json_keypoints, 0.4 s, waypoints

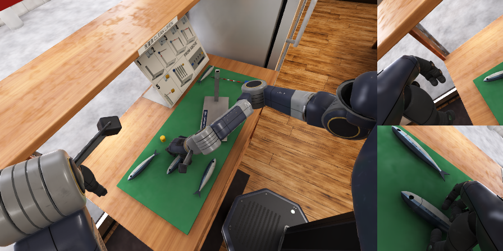R 509 22 10, 0 7 -100, 100 1 0, 22, tips 17 21 107, 17 72 108, 6 44 66, -10 41 58, -22 41 52. L 536 255 325, 0 0 -100, -100 0 0, 51, tips 15 -13 124, 24 -77 125, 6 -81 125, -10 -40 66, -21 -39 60. Base. Camera 262 223 695, 36 -43 -83, -85 -51 -10
{"right": {"points": [509.1, 13.8, 129.7, 488.2, 22.0, 9.9, 530.3, 22.3, 10.0], "thumb": [17.0, 20.8, 106.8], "index": [16.5, 72.1, 108.0], "middle": [6.4, 43.8, 65.9], "ring": [-9.8, 40.9, 57.7], "little": [-21.8, 41.0, 52.4]}, "left": {"points": [536.4, 255.1, 444.6, 500.7, 255.0, 324.7, 571.5, 255.0, 324.6], "thumb": [15.1, -13.2, 124.4], "index": [23.8, -76.9, 125.4], "middle": [5.8, -81.0, 125.4], "ring": [-10.2, -40.2, 66.0], "little": [-21.2, -38.9, 59.7]}, "base": [0.0, 0.0, 0.000]}

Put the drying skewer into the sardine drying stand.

{"right": {"points": [509.0, 13.8, 129.8, 488.2, 22.1, 10.1, 530.1, 22.3, 10.1], "thumb": [16.5, 21.3, 106.0], "index": [16.2, 73.2, 107.7], "middle": [6.4, 43.7, 73.4], "ring": [-9.8, 40.3, 63.2], "little": [-20.8, 39.0, 58.4]}, "left": {"points": [536.2, 255.2, 444.7, 508.1, 255.2, 324.8, 563.9, 255.1, 324.7], "thumb": [15.1, -21.5, 124.4], "index": [23.8, -70.7, 125.5], "middle": [5.8, -70.5, 125.4], "ring": [-10.5, -41.0, 66.5], "little": [-21.6, -38.8, 59.4]}, "base": [-0.3, -0.1, 0.000]}
